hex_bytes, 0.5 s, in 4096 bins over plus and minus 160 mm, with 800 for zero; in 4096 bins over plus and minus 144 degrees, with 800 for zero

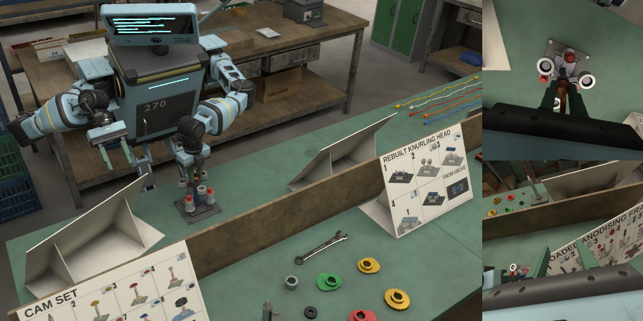R -365 794 1039, 39 70 -59, -84 0 -55, 50. L -162 981 1205, 0 100 1, 77 0 63, 23. Base. Camera 1130, 0 60 80, 100 0 0

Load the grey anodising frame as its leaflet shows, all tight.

8008008008008008008A8802801804803802B18FFF800800800
